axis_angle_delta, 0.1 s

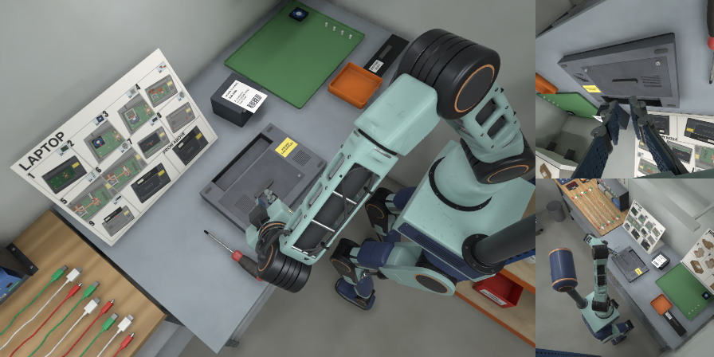R 373 326 138, 51 -49 -71, 21 87 -45, 17. Base. Camera 179 574 884, 27 -36 -89, -79 -61 0

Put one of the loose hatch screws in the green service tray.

position: -0.2 -4.5 0.3; rotation: 0.43 0.27 -0.86 23.8
base: 0.0 0.0 0.0
